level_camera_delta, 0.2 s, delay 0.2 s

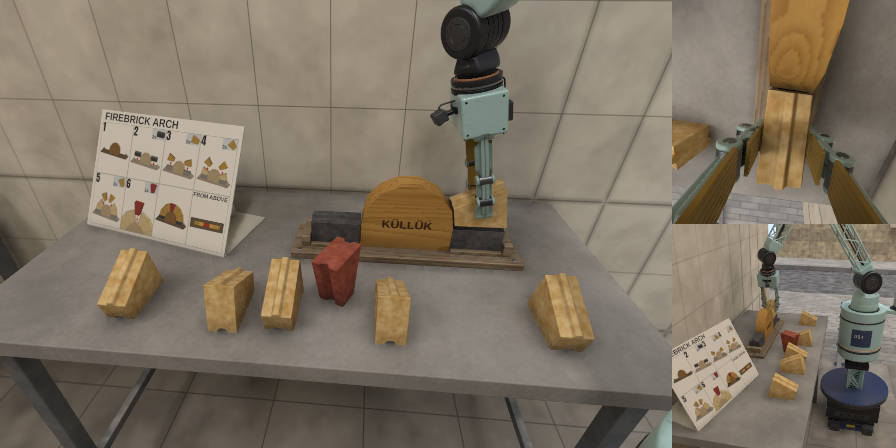R 315 374 701, 23 97 -2, 8 0 100, 54. Camera 514, 0 53 85, 100 0 0

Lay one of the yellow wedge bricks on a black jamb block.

R497510500500500500529
